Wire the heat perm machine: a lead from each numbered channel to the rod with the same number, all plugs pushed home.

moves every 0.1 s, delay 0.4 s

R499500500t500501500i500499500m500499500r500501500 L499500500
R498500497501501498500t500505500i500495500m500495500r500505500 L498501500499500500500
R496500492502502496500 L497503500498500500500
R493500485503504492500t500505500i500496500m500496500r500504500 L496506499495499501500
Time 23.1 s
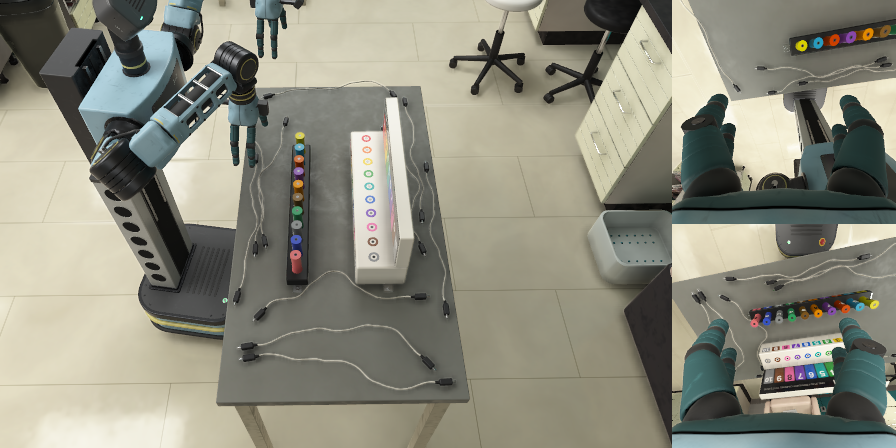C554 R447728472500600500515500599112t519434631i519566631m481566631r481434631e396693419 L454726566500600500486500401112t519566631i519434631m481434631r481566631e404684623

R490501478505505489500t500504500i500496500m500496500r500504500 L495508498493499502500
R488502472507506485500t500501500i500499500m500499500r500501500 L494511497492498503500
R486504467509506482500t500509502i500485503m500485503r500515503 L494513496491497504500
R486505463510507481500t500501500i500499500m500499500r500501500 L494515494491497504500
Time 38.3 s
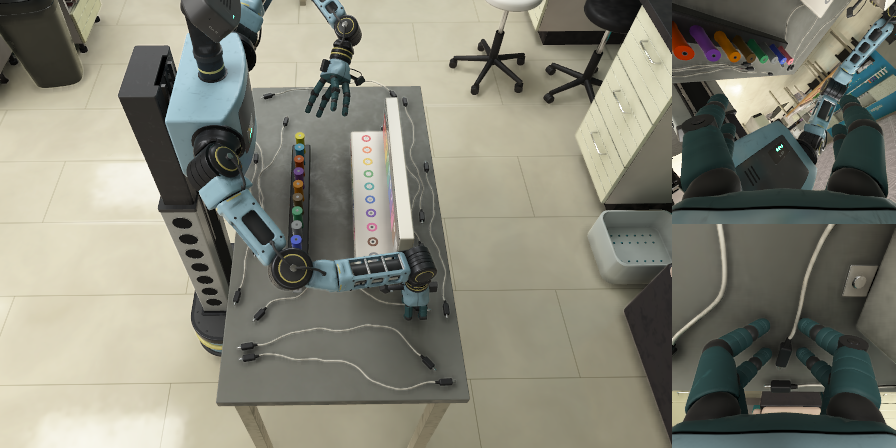C554 R548825413504600500497500600028t519478631i519522631m481522631r481478631e471756401 L490750522473555421554440440112t519566631i519434631m481434631r481566631e456698620

hold
R499500500
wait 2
R499501500t500505500i500495500m500496501r500504501 Lt500488500i500512500m500512500r500488500
hold
Rt500506500i500495500m500496500r500504500 Lt500489500i500511500m500511500r500489500
Rt500506500i500495500m500494500r500506500 Lt500489499i500510499m500510499r500490499
Rt500506500i500495500m500494500r500506500 Lt500489500i500511500m500511500r500489500
Rt500506500i500495500 Lt500489500i500511500m500511500r500489500
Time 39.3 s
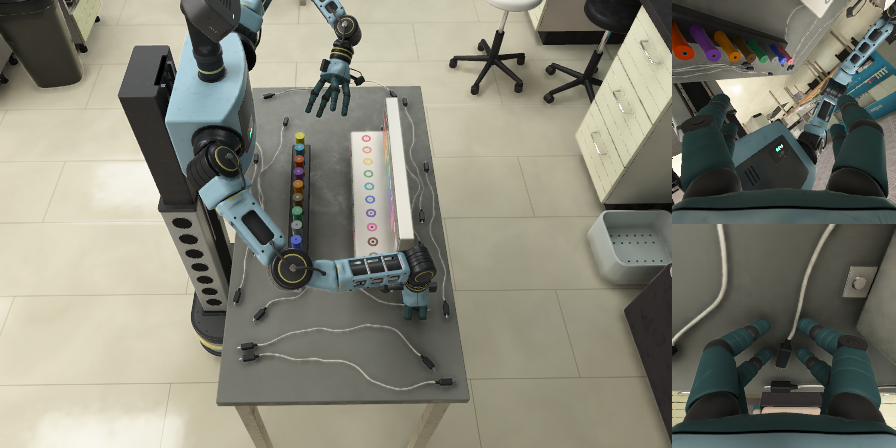C554 R548825412504600500497500600025t519480631i519521631m481521631r481479631e471756401 L490750522473555421554440440105t519560632i519439632m481439632r481561632e456698620

Ri500495500m500495500r500506500 Lt500488500i500512500m500512500r500488500
Rt500501499i500499499m500498499r500502499 Lt500488500i500511500m500511500r500489500
Rt500511495i500483493m500482492r500518492 Lt500488500i500511500m500511500r500489500
Rt500519490i500471484m500470483r500531483 Lt500488500i500512500m500512500r500488500
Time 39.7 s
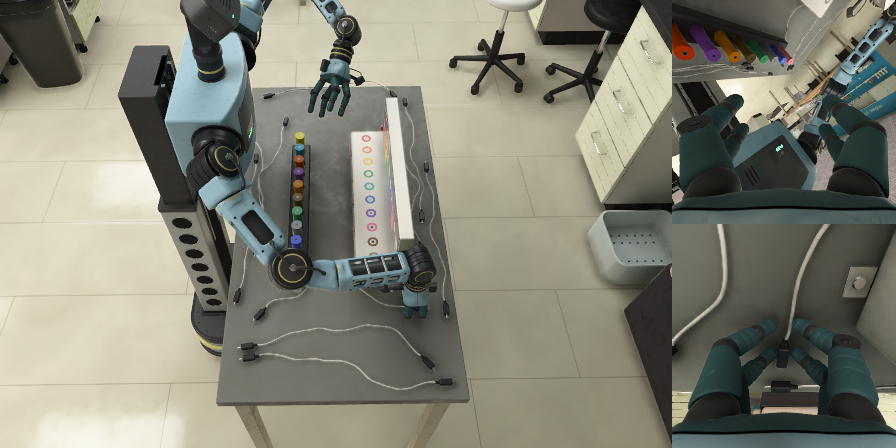C554 R548825412504600500497500600013t519487631i519516631m481515631r481485631e471756401 L490750522473555421554440440078t519546631i519452631m481452631r481548631e456698620

Rt500520489i500469482m500467480r500534480 Lt500488500i500512500m500512500r500488500
Rt500515492i500476486m500471484r500530483 Lt500495500i500512500m500512500r500488500
Rt500514493i500478487m500473485r500528485 Lt500495500i500506500m500506500r500494500
Rt500513493i500478488m500474486r500527485 Lt500499500
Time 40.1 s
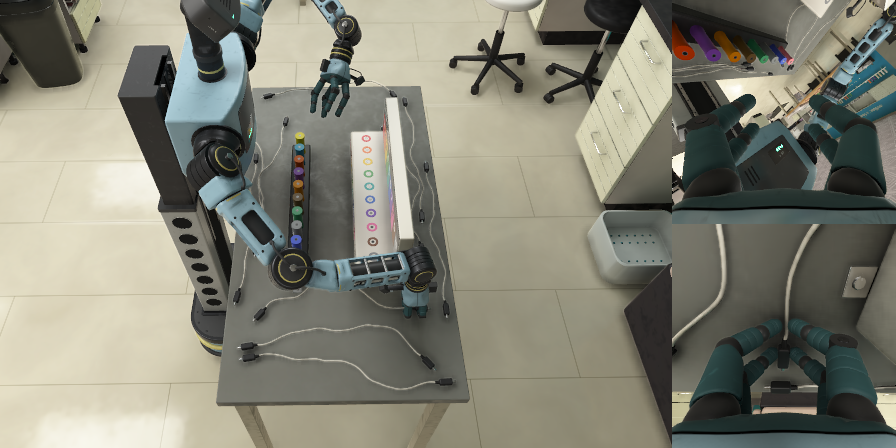C554 R548825413504600500497500600000t519493629i519509629m481512631r481487631e471756401 L490751522473555421554440440051t519532631i519464631m481464631r481536631e456698620

Lt500493499i500508498m500508498r500492498
Ri500479488 Lt500499500i500502500m500502500r500498500
Rr500527486
hold
hold
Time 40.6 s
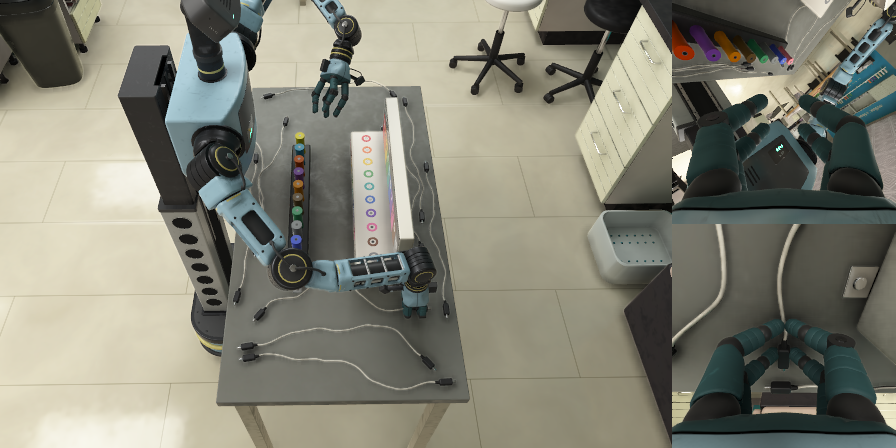C554 R548825413504600500497500600000t519493629i519509629m481512631r481487631e470757401 L490750522473555421554440440031t519523631i519476631m481476631r481524631e456698620

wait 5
R498495500
R497488498
R495477495
R493467491 L499500501500499500500
R492465490500499499500 L503505503501495501500
R492469490 L510512507502489503500
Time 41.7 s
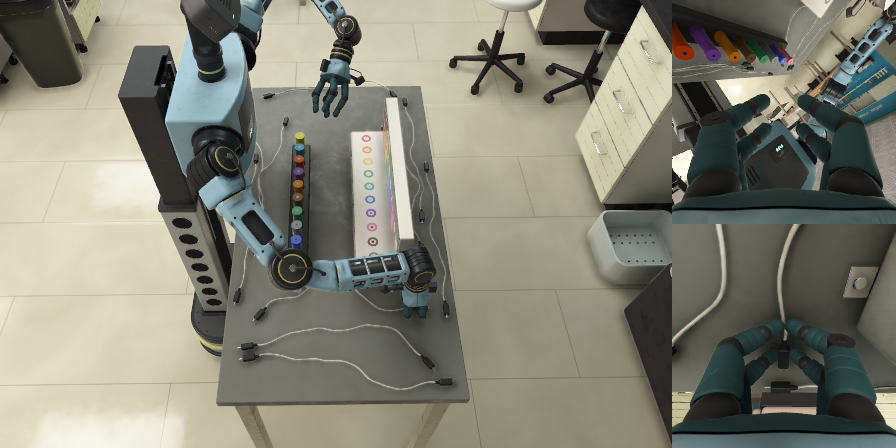C554 R548825412504600500497500600000t519493629i519509629m481512631r481487631e470756401 L490750522473555421554440440027t519522631i519478631m481478631r481522631e456698620

R494477492501498499500 L515518512502484505500
R497486494502498499500 L518521517501480505500
R499492496502498498500 L518521521499478504500
R500495497502498498500t500513494 L516520523496477502500
